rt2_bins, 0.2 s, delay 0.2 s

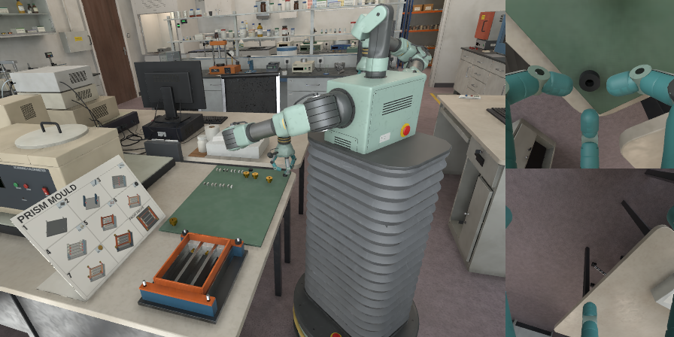R 284 -301 372, 0 0 -100, 72 70 0, 142, tips 0 -82 147, 71 41 147, -71 41 147. L 411 66 33, 0 -1 -100, 81 58 -1, 34, tips 0 25 132, 22 -12 132, -22 -13 132. Base. Camera -598 861 692, 76 -47 -44, -55 -84 -6

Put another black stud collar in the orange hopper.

0 128 128 128 128 128 128 0 128 128 128 128 128 128 128 128 128 128 128 126 128 128 128 193 128 128 128 128 128 128 128 128 128 128 128 128
